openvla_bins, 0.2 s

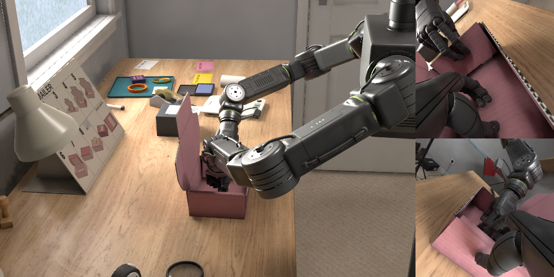R 66 68 1698, -2 98 19, -17 19 -97, 10, tips 11 30 102, 19 52 105, 0 53 105, -9 36 47, -18 35 43. L 43 155 1601, 2 94 35, 3 35 -94, 29, tips 12 -19 104, 20 -60 105, 5 -61 105, -8 -34 56, -18 -33 50. Base. Camera 1590, -2 -90 -43

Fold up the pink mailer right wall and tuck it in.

128 128 128 128 128 128 0 128 128 128 128 128 128 128 128 128 128 128 128 128 128 128 128 128 128 128 128 128 120 128 128 128 128 128 128 128 128 128 128 128 128 128 128 128 128 128 128
